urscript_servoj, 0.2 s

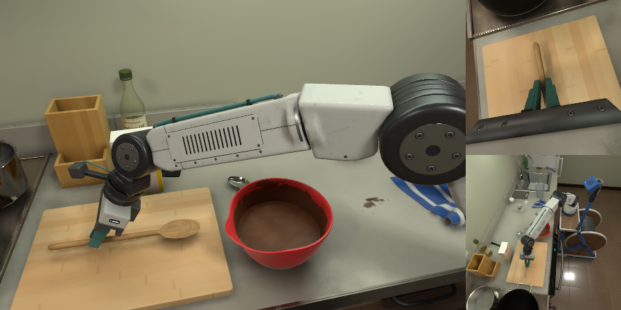R joints -61 49 62 23 42 138, 607 762 54, 0 54 -84, 100 -1 0, 11. Camera 94 589 578, 80 -17 -57, -21 -98 -1
servoj([-1.0661, 0.8572, 1.0858, 0.3983, 0.7278, 2.4072])
rq_move(230)

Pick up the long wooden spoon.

servoj([-1.0561, 0.7676, 1.1591, 0.4161, 0.7098, 2.4060])
rq_move(255)
